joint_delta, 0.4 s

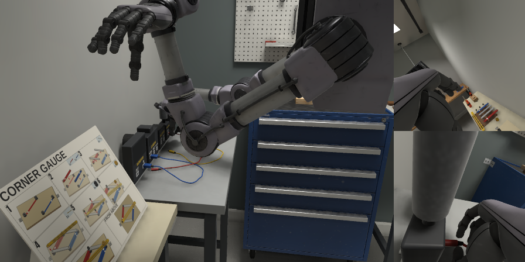R joints 46 15 41 152 80 -76, 647 -451 43, 26 -7 -96, -27 -96 0, 5, tips 16 32 108, 22 61 109, 5 43 74, -11 40 66, -27 37 60. L joints 48 -5 117 -81 -107 19, 407 406 497, 12 51 -85, -6 -85 -52, 96, tips 15 12 123, 26 -105 124, 5 -106 125, -16 -106 122, -40 -102 103. Torso joints 527. Base. Camera 95 929 571, 29 -90 -32, -95 -31 0

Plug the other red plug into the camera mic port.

R408495697513596471505t499496500i500504500m500500501r500500500l500500500 L500501501501500499500 B500500500
